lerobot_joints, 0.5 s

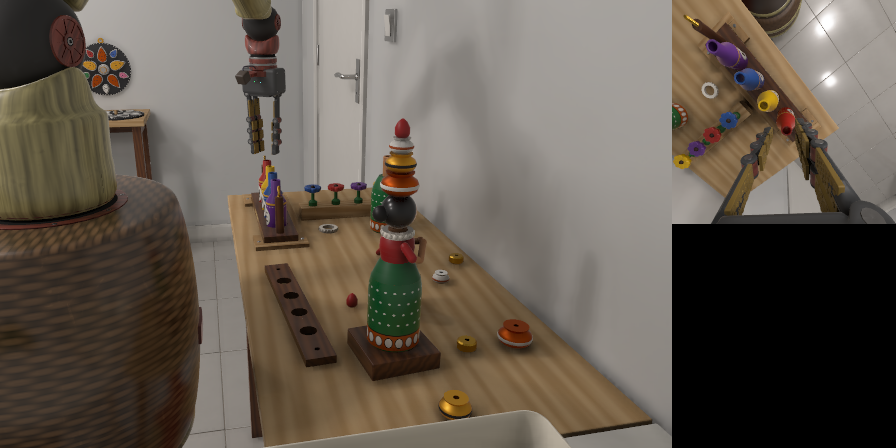R joints -63 39 24 64 0 51 10, 354 649 164, 1 1 -100, -80 60 0, 36. Torso joints 254. Camera 238 -721 450, 19 92 -34, 98 -20 1
{"j1.pos": -63.5, "j2.pos": 38.9, "j3.pos": 24.1, "j4.pos": 64.2, "j5.pos": -0.1, "j6.pos": 51.5, "j7.pos": 10.2, "grip.pos": 28, "t1.pos": 254.2}

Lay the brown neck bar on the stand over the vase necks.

{"j1.pos": -58.3, "j2.pos": 23.2, "j3.pos": 32.0, "j4.pos": 82.3, "j5.pos": 0.0, "j6.pos": 41.6, "j7.pos": -1.6, "grip.pos": 47, "t1.pos": 254.2}
